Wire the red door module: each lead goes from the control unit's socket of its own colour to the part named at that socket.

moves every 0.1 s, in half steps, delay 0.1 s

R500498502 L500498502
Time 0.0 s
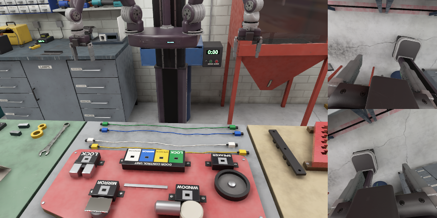C532 R383593533500600501403500524094e413481563 L594588503500600500403500525094e566479539

B503500501
B510502502
R500500500 B520503505
B530505507
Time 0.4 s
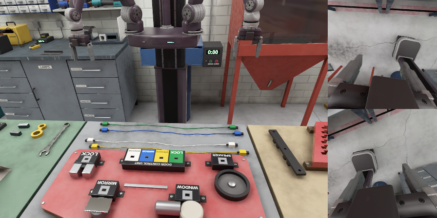C532 R383593530500600500403500524094e413481558 L595588500500600500403500524094e566479535

B540506509
B547508511
B553509512
B557509513
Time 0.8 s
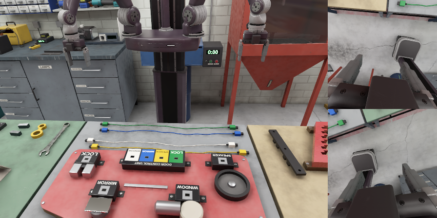C532 R384593504500600501402500520094e413481535 L596588482500600500402500521094e566479517

B560509514
B561510515
B562510515
B560510514
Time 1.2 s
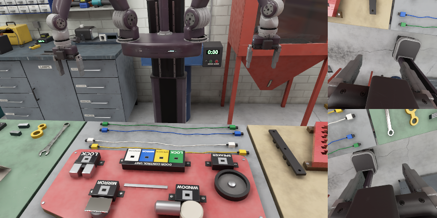C532 R386593472500600501401500516094e414481504 L599588459500600500401500517094e567479493

B556509513
B550508511
B542507510
B534506508
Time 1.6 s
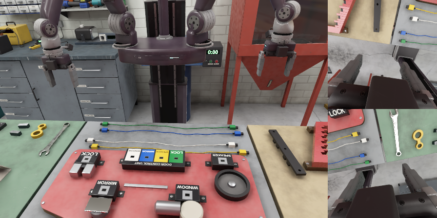C532 R389593444500600501401500512094e416481479 L603588439500600501401500513094e569479473

B525504506
B515502504
hold
hold
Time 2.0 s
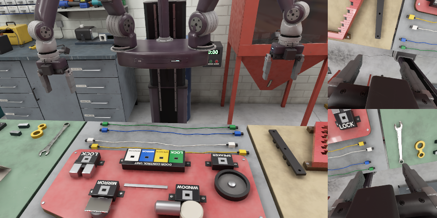C532 R390593435500600501401500511094e417481470 L604588433500600501401500512094e570479467

hold
hold
hold
hold
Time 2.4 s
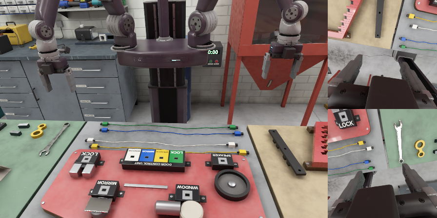C532 R390593437500600501401500511094e416481470 L604588434500600500401500512094e570479467

hold
hold
hold
R506508501503492503500 L492508498503508497500
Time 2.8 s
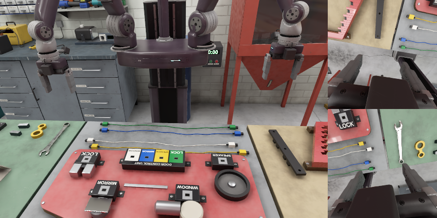C532 R390593436500600501401500511094e417481470 L604588434500600500401500512094e570479467

R511518497509482506500 L484520490506518491500
R516526492510476509500 L478528482509524488500
R519530490512472511500 L474532479512528486500
R520530493514468512500 L474534479512530486500
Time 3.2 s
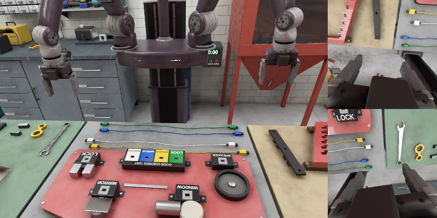C532 R394599435493599508400494493094e419484464 L599594431509599507405507529094e568481460

R520530495514468512500 L474534479510532486500
R520530495514470512500 L474534481510532486500
R520530493514470512500 L474534481512530486500
R521530491514468512500 L474534479512530486500
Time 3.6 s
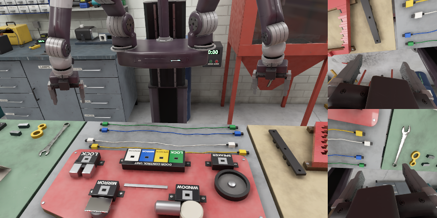C532 R398606433482597516406487469094e423490456 L593602426522597511416513552094e564487452

R521530491514468512500 L473534477510532486500
R520530493514470512500 L473534477510530486500
R520528493512470511500 L474534479512530486500
R521528491512470511500 L474532479512530486500
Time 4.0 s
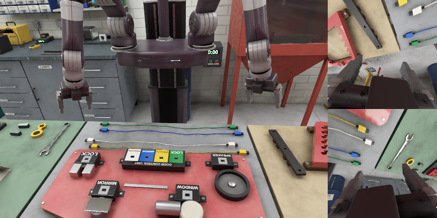C532 R403612430469593520418484445094e429497449 L587610420535593513432516572094e557495443

R521530491514468512500 L472532479510532486500
R519530490514468512500 L473532477510532486500
R519530490514470512500 L473532475512530486500
R521528491512470511500 L473534477512530486500
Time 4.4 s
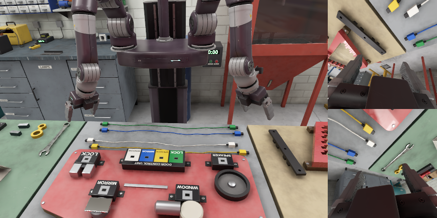C532 R407620428455587521435485425094e436505442 L581618415548587511453515587094e549504436

R521528489512470509500 L473534477509530488500
R521528489514470510500 L472532479509532488500
R519530488514468512460 L473532477512532486460
R519534490514468512460 L473536477512530486460
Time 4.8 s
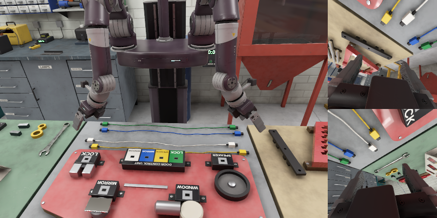C532 R411626425444581518456489411085e445514437 L575626409559581505477511597076e541514430

R519538490514470512460 L475540477510530486464
R517544490512470511484 L478546480510532486500
R515548491512470511500 L481550483511530488500
R510544494510474509500 L485544486509526490500
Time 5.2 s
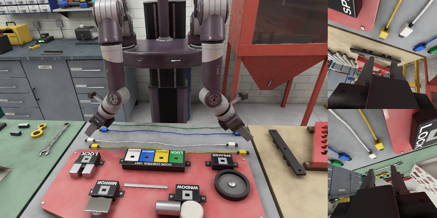C532 R415636422433573512479497402040e452527434 L570637405568574497501503600040e533527426

R507538496509478506500 L488536489506522491500
R504520499 L493518496503512495500
R502504500500496500500
L500498502
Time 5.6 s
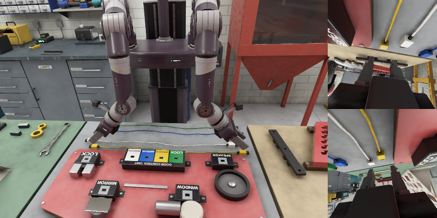C532 R416641421430571508489500401040e455533433 L568642403570571492511499599040e530534425

hold
R500498502
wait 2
R499496504 L499496504
hold
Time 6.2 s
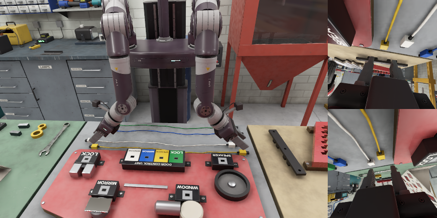C532 R416641421430571508489500401040e455533433 L568642403570571492511500599040e530533426

hold
hold
R498516501500500500490 L500514500500502500489
R494532499 L498530500
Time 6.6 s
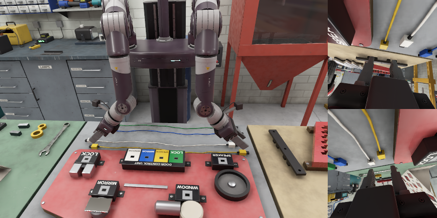C532 R416643421430571508489500401030e455534433 L568643403570571492512500599030e530535425

R494536499 L496536499498502500500
R496534499 L496536499
R498532501 L498532501
R499526504 L499524504
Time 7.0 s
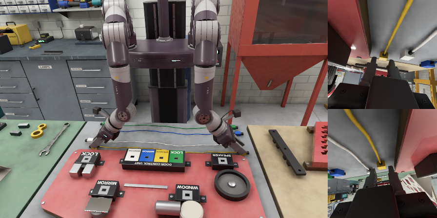C532 R415651421430571508489500401030e454542432 L568651403570571491512500599029e530543425

R499514504 L499512504
L500502502
hold
R500498502500500502497 L500498502500500500497
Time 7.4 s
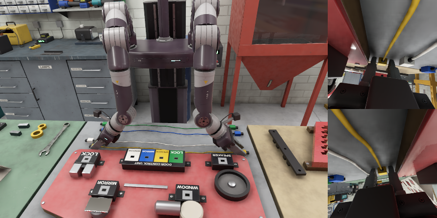C532 R415653421430571508489500401030e454544432 L568653403570571491513500599029e530545425

hold
hold
R500498502498500500473 L501498502500500500474
hold
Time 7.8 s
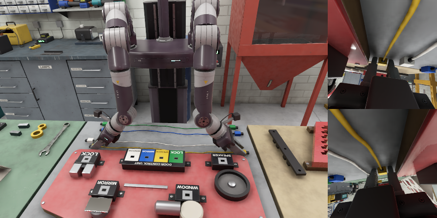C532 R415653421429570508489500401019e454544432 L568653403570571491513500599019e530545425

L500498502
hold
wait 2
R508482500498506493500 L498480501496494507500
R515464497494512484500 L494462501492488515500
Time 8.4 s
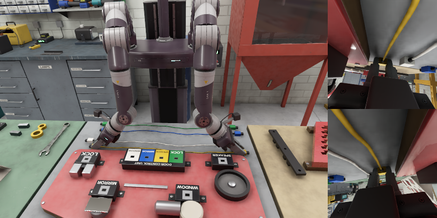C532 R416651421431572508487499401019e454542432 L568651403569572491511501599019e530542425

R521452499491518479500 L492450500489484520500
R526448496489520477500 L490446498487482521500
R531450493490522475500 L488448497486480523500
R535454492490522473500 L487452495488480526500
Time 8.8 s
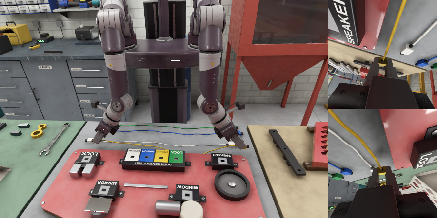C532 R421641419446583511472494404019e451526434 L565641402557582492497511599019e534527427

R537458491488522472500 L487454493488480526500
R537460491488522472500 L487458493488480524500
R537460491488522472500 L485458494488480524500
R538460489488522472500 L485458494488480526500
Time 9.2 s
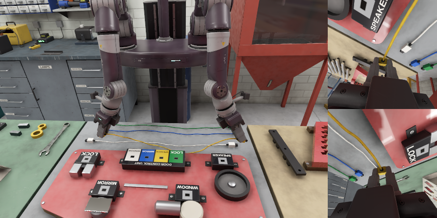C532 R430632417465593510456493411019e449513437 L562631400542591492479518596019e539514430

R537460491490522473500 L485458494486480525500
R540458489488522472500 L485458494486480525500
R540458487488522472500 L485458494488480526500
R540460487488522474500 L485460494488480524500
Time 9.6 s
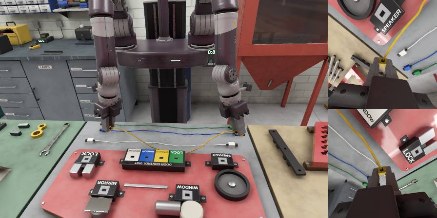C532 R438623414486599505440496420019e446503441 L559622398525596488460522589019e543503435

R543466486487524476500 L486468490486478523500
R547472483487524478500 L484478490487478521500
R554482480484526480500 L482488489487478519500
R559490477483528484500 L481494487487476519500
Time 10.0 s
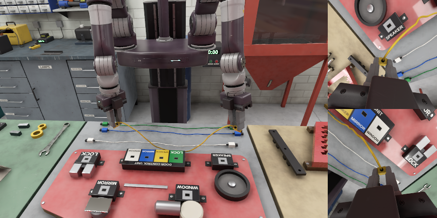C532 R449617410501600496426498433019e447497444 L555617395512597481442522578019e546497436

R561494476483528486500 L481498487485474519500
R563496476482528487500 L481498487486474517500
R563496476482530487500 L480498489486476517500
R564496474482530487500 L481498487485474519500
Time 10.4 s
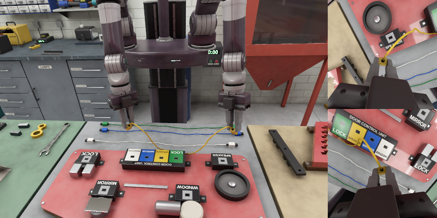C532 R462617404507598482412498452019e453497445 L551616392503596472425520563019e547497436

R563498476482528489500 L481498487485474519500
R562498474482528489500 L481500487486476517500
R556502474480528489500 L482504489484478517500
R551506477477526492500 L482508487482478516500
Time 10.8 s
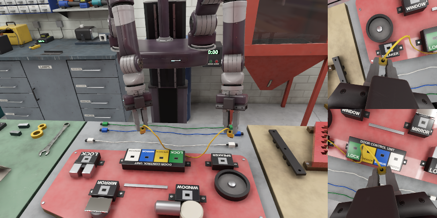C532 R475617398508594466404499473019e461501448 L547617388496592461412515545019e547498435

R544510482475524494500 L484512488480478516500
R537514482472524495500 L486516488476480515500
R533516481472524495500 L488518489476480515500
R530520485474522498500 L490520489478480515500
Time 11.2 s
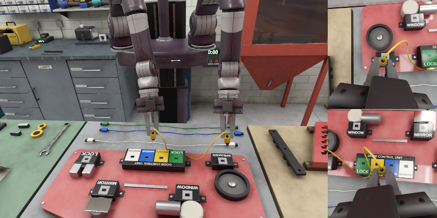C532 R483621394503585448400498492019e469509451 L544621385493584446404510527019e547504432

R528528488474520498500 L492528492478482515500
R521536489474520496500 L494534492478484513500
R514536493478518497500 L495534497483486510500
R509532498484514498500 L494532499486488507500
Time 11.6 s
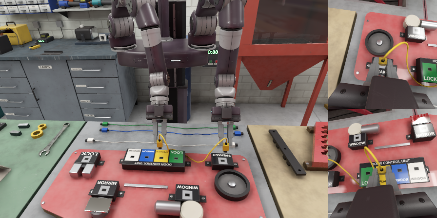C532 R488628391495574433400500507019e478520451 L543628383493574433401502513019e547516428

R504518501490506500500 L496518501491494504500
R499504504496502499500e498516510 L497504503498498501500e501512496
hold
hold
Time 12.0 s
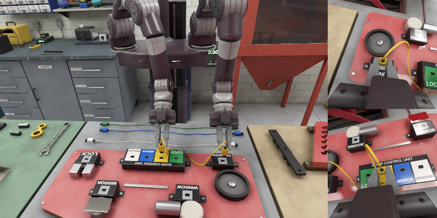C532 R489630391493571430401500510019e479525453 L543631383493572430401501510019e547520427

hold
hold
hold
L496498501
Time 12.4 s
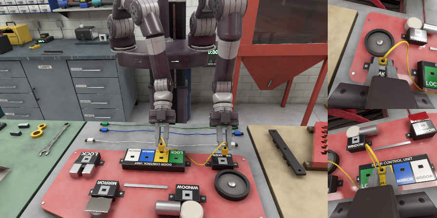C532 R489630391493571430401500510019e479525453 L543631383493572431401501510019e547520427

R498498501
hold
hold
R498506500 L498504501
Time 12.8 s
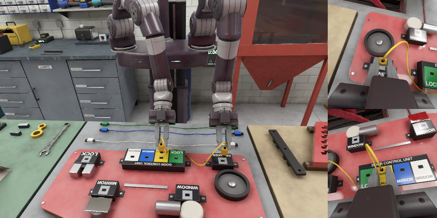C532 R489630390493571430401500510019e479525453 L542631383493572431401501510019e547520427

R496514499498500501500 L498512500498502501500
R497518497496498501500 L496514499
R496518499 L496512501498502501500
R496516501498500500500 L498512501
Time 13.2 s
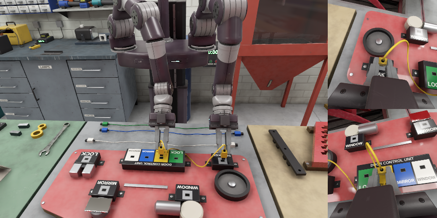C532 R488634390493570429400500510019e479529452 L542634383492571430401500512019e547524426

R497516503 L498514501
R500518502 L497518503
R500522502 L498520501
R498526501504500499500 L498526500502500499500
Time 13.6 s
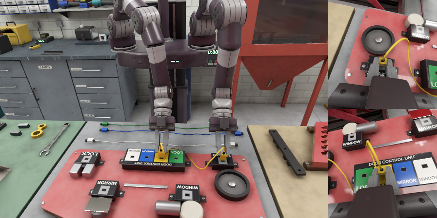C532 R488638390493569428401500510019e480533451 L542637383492570429401500512019e548528425

R498528500 L498528500504500499500
R498528500 L499528498
L498518500
R500510502 L498508500
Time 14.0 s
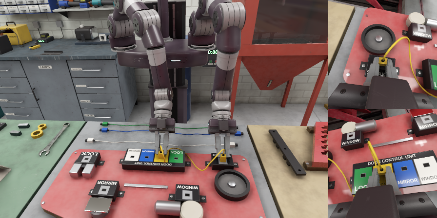C532 R488639390493569428401500510019e480535451 L542639383492569428401500511019e547530424

R500500502504498501500 L500500502504500501500
R499498504 L500498502
hold
hold
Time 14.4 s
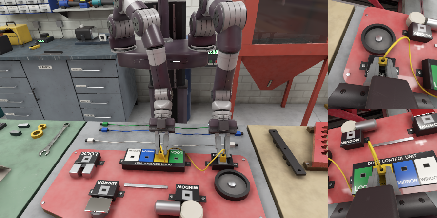C532 R488639389493570429400500510019e480533451 L542638383492570429401500512019e547528425

R499498504500500500513 L500498502500500500513
hold
hold
hold
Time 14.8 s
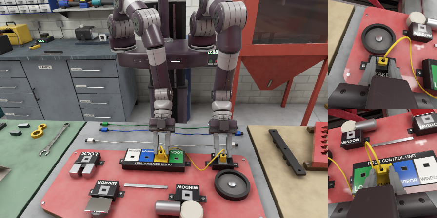C532 R488639390493570429400500510032e480533451 L542639383492570429401500512032e548528425

R498490508 L498490510
R499478520 L499476520500502498500
R499464531503498503500 L501462531503504497500
R495450536507494506500 L504450536506506493500
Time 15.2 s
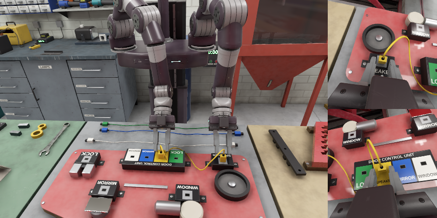C532 R488635393493571430400499509032e480528453 L542634386492571430401501513032e548523427

R487444536512488509500 L504446534511510488500
R477446534519484515500 L505446530515516481500
R470454532522482518500 L507454531517520480500
R463460534522480518500 L509462531520520478500
